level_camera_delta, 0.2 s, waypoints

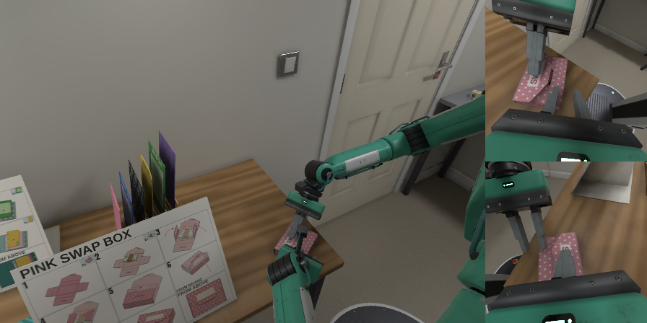R 147 726 550, -41 71 -58, -83 -3 55, 0. L 181 735 477, 41 66 63, 83 1 -56, 30. Base. Camera 781, -1 62 78, 100 1 0

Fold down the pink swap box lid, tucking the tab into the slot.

R499502500500500500500 L501507499498500500500 B500500500
